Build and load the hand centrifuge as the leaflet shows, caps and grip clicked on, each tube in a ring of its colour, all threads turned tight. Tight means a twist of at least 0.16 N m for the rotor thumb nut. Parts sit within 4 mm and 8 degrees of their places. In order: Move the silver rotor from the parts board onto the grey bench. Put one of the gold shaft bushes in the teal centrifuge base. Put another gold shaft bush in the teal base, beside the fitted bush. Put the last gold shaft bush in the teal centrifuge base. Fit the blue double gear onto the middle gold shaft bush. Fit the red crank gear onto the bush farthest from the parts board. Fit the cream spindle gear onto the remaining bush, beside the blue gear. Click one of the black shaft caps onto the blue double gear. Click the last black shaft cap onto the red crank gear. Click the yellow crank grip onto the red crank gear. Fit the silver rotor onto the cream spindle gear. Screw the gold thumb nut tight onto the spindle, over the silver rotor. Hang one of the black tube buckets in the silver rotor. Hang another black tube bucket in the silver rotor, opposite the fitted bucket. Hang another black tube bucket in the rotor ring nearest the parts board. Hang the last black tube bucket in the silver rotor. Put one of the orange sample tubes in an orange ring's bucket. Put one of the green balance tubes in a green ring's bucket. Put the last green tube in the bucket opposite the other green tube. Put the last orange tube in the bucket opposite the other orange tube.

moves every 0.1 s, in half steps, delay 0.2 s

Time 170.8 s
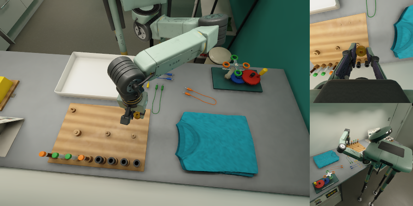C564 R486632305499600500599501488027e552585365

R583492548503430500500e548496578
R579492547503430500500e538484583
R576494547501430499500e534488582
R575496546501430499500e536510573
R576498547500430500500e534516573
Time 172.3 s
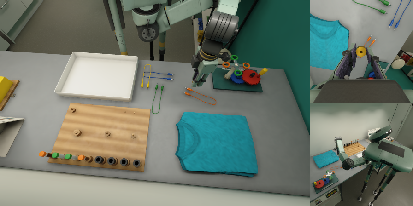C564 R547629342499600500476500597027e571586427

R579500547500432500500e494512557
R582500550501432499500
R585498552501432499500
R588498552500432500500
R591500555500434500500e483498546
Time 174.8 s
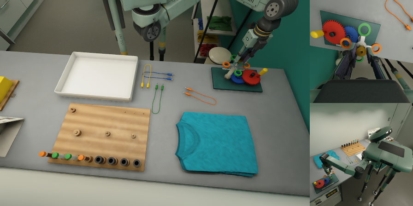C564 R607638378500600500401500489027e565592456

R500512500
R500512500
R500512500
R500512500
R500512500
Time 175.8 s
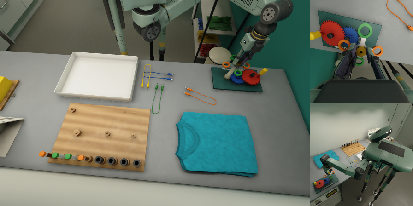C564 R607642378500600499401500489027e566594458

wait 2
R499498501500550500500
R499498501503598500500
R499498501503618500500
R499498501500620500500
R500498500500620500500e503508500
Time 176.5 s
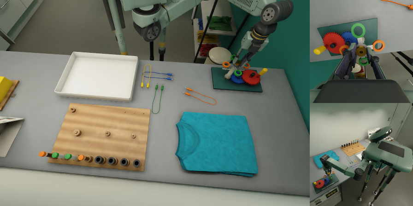C564 R607642378500600500411500545027e567598457

R500498500500622500500e500500500
R500498500500620500500
R500498500500620500500e499494499
R500498500500618500500
R500498500500622500500
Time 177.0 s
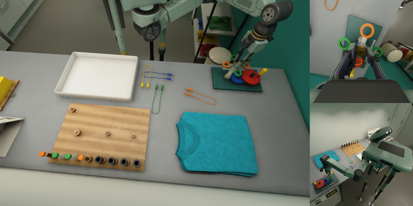C564 R607642378500600500499500600027e568600457

R501498499500622500500e497492500
R501498499500620500500
R500498497500620500500e501502499
R500498497500622500500e499492499
R500498497500622500500
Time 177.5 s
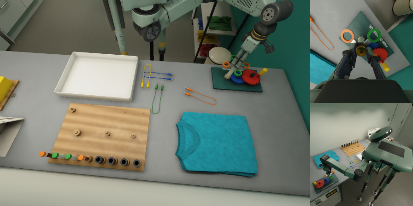C564 R608643378500600500589500546027e568600457

R499498499500620500500e501502499
R499498499499622501500e497492500
R497498497499618501500
R497498497500618500500e501502499
R497498497500618500500e499494499
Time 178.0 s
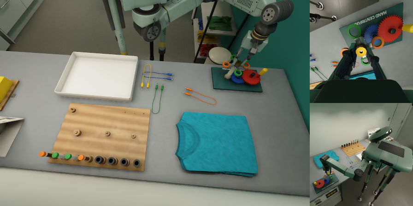C564 R608643378500600500580500440027e568600457

R496498499500622500500
R496498499500622500500e500498500
R497498500499620501500e497490500
R497498500501620501500
R497498500501620501500
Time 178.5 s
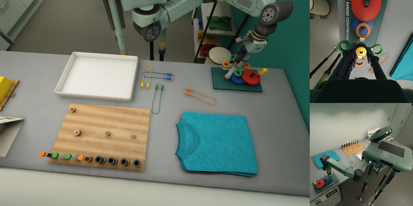C564 R608643378500600500482500402027e567599457

R497498500500612500500
R497498500500572500500
hold
R499498501500504500500
hold
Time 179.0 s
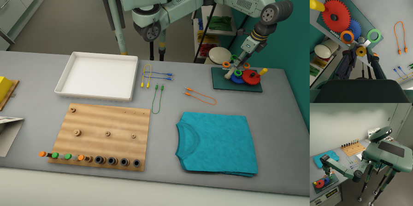C564 R608643378500600500420500441027e569603457

hold
R499498501501500501511
R499498501501492501500
R499498501501450501500
R500500500500406500500
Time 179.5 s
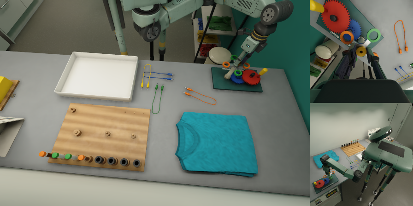C564 R607642378500600500420500440032e569603456

R500500500500382500500
R500500500500380500500
R500500500500382500500e489466501
R500500500500382500500
R500500500500382500500
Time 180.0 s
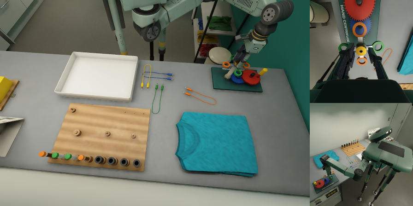C564 R607642378500600500508500400038e567597457

R500500500500382500500
R500500500500380500500e491478498
R499500501500378500500e497492500
R501498501500378500500e497494500
R501500501500380500500e503504500
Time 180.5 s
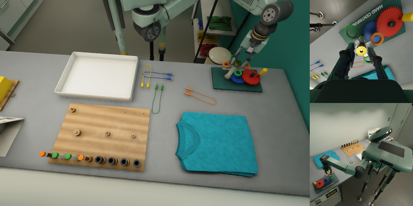C564 R607642378500600500592500462038e564590457

R500500500501382499500
R499500499500380500500e503502497
R500498500500380500500e500502500
R500502500500382500500e503506500
R500500500501380499500e500500500
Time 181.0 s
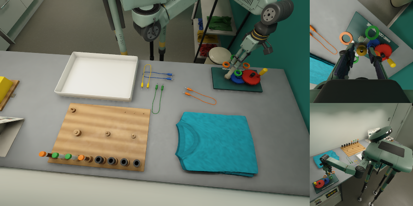C564 R607642378499600500576500565038e564590457

R500500500500380500500e499496499
R500500500500380500500e500500500
R499500501501380501500
R500500500501380501500e503506500
R500498500500382500500
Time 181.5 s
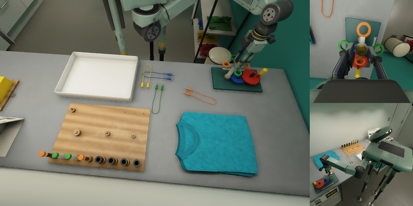C564 R607642378499600500474500597038e564589457

R500502500500380500500e501506501
R500500500501378499500e500500500
R499500499500380500500e500500500
R500498500500388500472e501504501
R499500501500428500500
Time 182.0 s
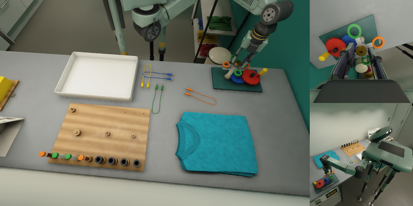C564 R607642378500600500402500521038e564590457

R500502500500472500500
hold
R499500499
hold
hold
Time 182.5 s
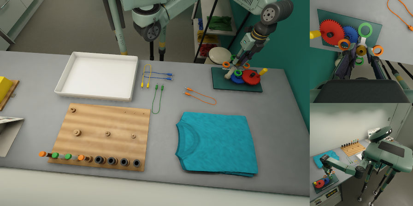C564 R607642378500600500401500489028e564590457

hold
R500500497500550500500
R498502496500600500500
R498502496500622500500
R498502496499624501500
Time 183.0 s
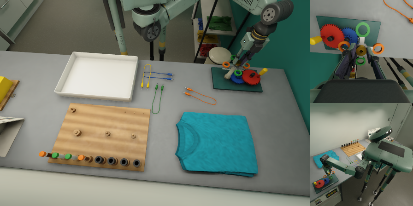C564 R608642378500600501406500534027e565593457

R498502496499622501500
R498502496499620501500e513536498
R498502496499624501500e506516500
R498502496499624501500e500502500
R498502496499620501500
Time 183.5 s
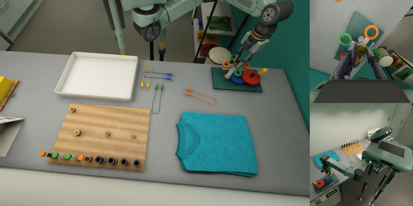C564 R608642378500600501489500599027e568599457

R497502497499620501500e500498500
R497502497499622501500
R497502497499624501500e504510498
R497502497500622503500e499496499
R497502497499620501500
